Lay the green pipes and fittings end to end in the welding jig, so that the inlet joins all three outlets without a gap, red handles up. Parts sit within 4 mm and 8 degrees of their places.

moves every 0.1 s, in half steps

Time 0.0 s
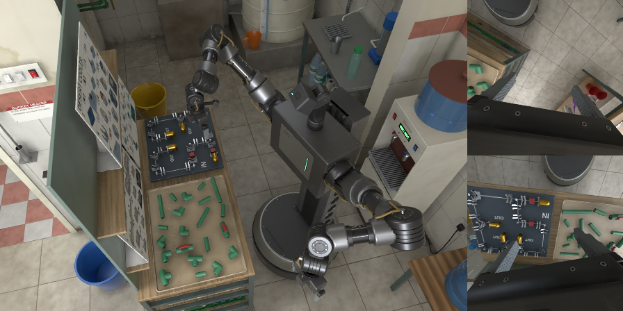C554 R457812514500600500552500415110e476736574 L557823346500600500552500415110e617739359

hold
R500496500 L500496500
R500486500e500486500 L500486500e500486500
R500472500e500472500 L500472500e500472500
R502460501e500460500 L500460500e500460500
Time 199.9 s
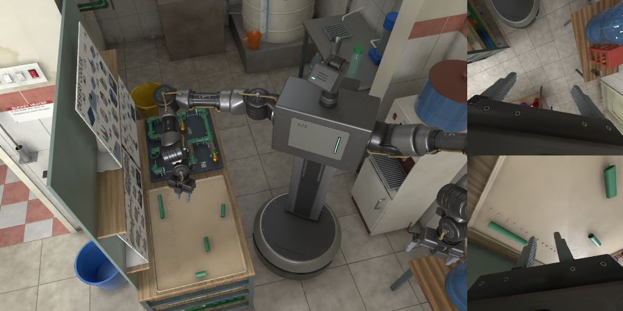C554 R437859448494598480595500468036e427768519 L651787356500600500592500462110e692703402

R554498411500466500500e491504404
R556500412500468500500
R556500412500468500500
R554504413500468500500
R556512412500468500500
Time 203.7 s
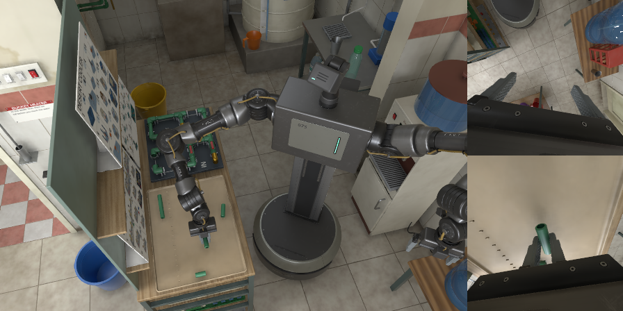C554 R462872407504598479598500521019e433779471 L651787356500600500592500462110e692703402

R471424543e476448549
R458444563500500503500e474456568
R449466579501500506500
R443484587500500507500
R442496589498500506500
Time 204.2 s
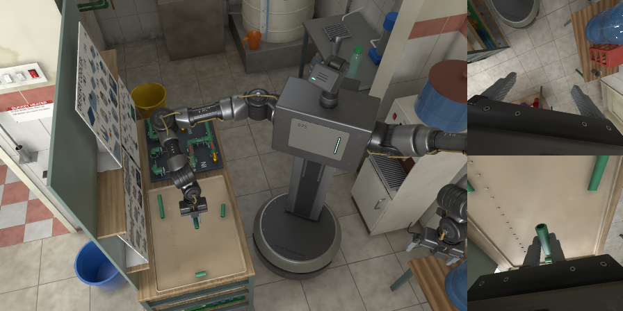C554 R451859425500598479598505521019e427770491 L651787356500600500592500462110e692703402

R440500590498500506500
R440500590498500506500
R440500590500500507500
R440500590500500507500
R440500590500500507500
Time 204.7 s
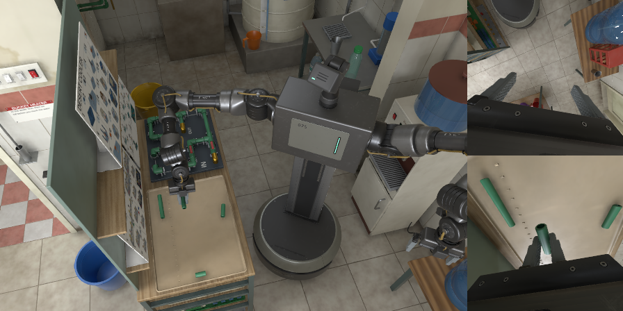C554 R435859449494597477597511521019e427768520 L651787356500600500592500462110e692703402

R443500590498500506500
R443500590498500506500
R442500589498500506500
R440500590500500507500
R440500590498500509500e536490579 Le498500499
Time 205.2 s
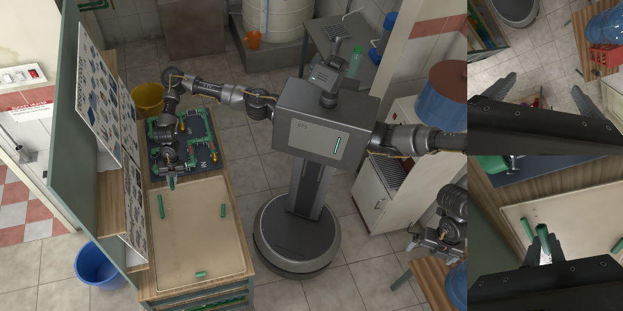C554 R419859474489596476596517521019e435764544 L651787356500600500592500462110e692703402

R442500589497500508500
R442500589498500506500
R442500592500500507500
R440500590500500507500
R443500587498500506500e529496539
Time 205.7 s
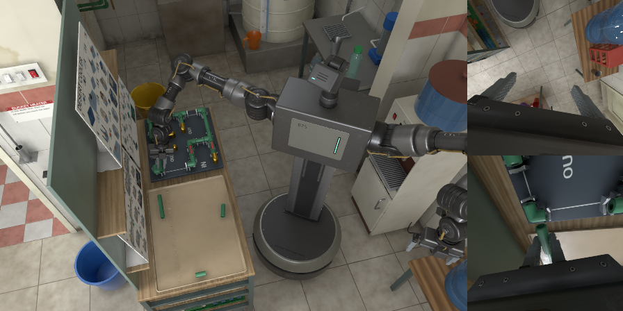C554 R404859498483595475595523521019e444761560 L651787356500600500592500462110e692703402

R446502582498500506500e527500537
R454508568498500506500
R465514554499500504500
R477524531500500503500
R488528513
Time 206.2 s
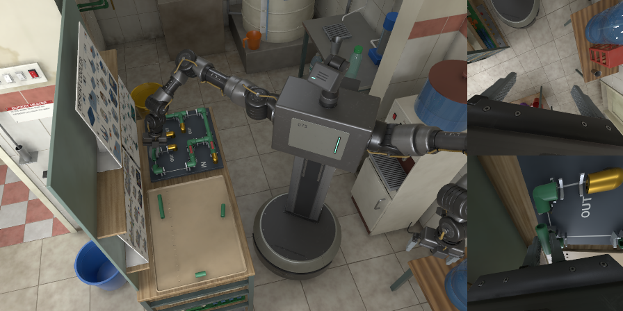C554 R393862514479594473594527521019e448761565 L651787356500600500592500462110e692703402

R492524504
R494516501
hold
R500502500
hold
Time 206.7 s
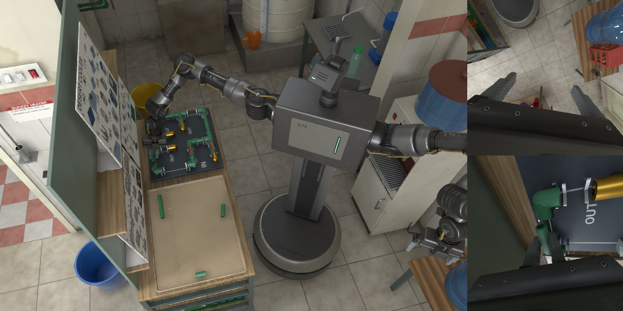C554 R392866515479594474594527521019e446762563 L651787356500600500592500462110e692703402

hold
R501504498
R501510498500500503500
R500518500
R500522500
R500524500
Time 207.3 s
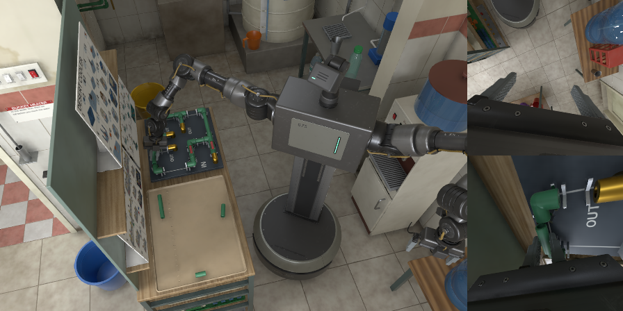C554 R392869515478594474594528521019e445763562 L651787356500600500592500462110e692703402

R500522500
R500518500
R500512500
hold
hold
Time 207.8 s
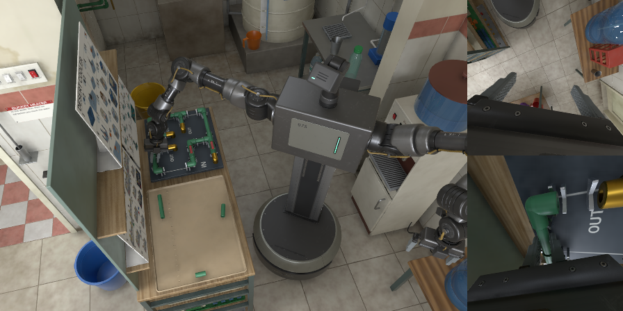C554 R392874515478594474594528521019e444764560 L651787356500600500592500462110e692703402

hold
R500500500501500498510
hold
R500500500500500500500
hold
hold
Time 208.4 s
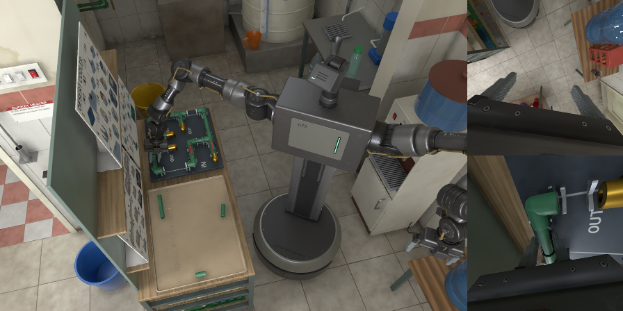C554 R392874515478594474594528521029e444764560 L651787356500600500592500462110e692703402

hold
R503494500
R504484501
R510466500
R518444499e528484533
R522438487e524484528
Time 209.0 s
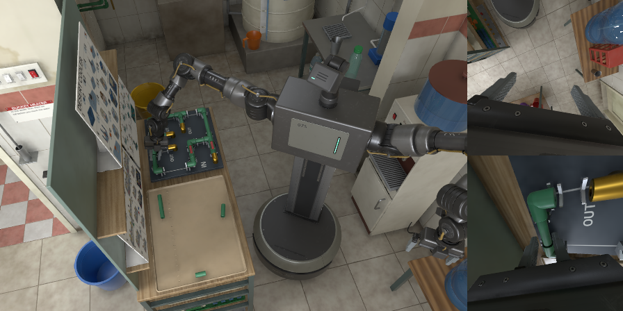C554 R394866515478594474594528521029e447762564 L650787356500600500592500462110e692703402

R523448469503500500500e510488513
R521468445506500499500
R518488426507502500500
R518498409509502502500
R520500403509502502500
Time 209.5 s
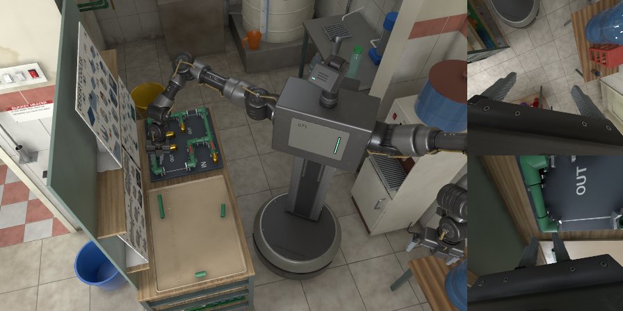C554 R400859499477595479594527522029e443761559 L651787356500600500592500462110e692703402

R522500399509502502500
R522500399510502500500
R521504398512500501500
R521512398510500503500
R520524405509502502500
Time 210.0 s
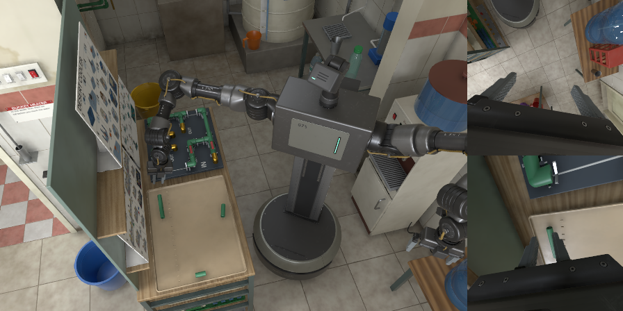C554 R405860472475596488593527523029e431766535 L651787356500600500592500462110e692703402

R519536414507502500500
R516542432507500500500
R513544450504500501500e490518426
R507536470
R502524487502500501500
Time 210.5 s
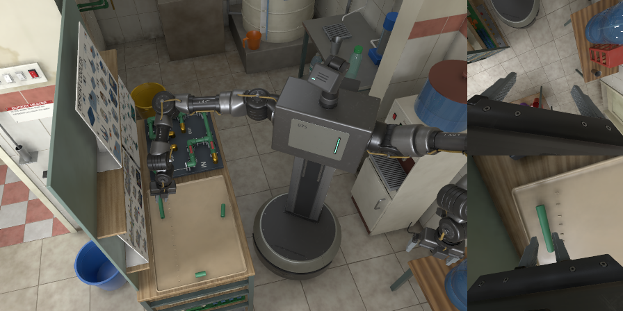C554 R408870455475597493594526524029e427771513 L651787356500600500592500462110e692703402

R501514498
hold
hold
hold
R497510498
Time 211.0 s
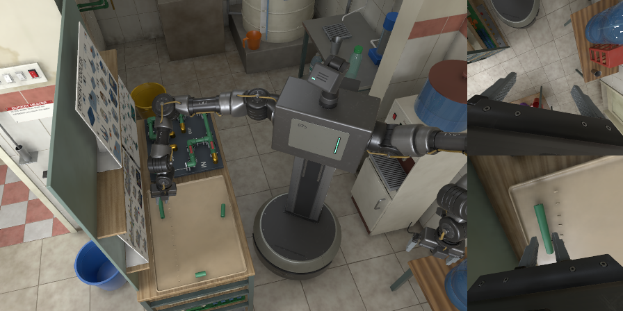C554 R408872455475597494594526524029e426772511 L651787356500600500592500462110e692703402

R494522495498500499500
R492530497
R493530500
R493526500
R496520499
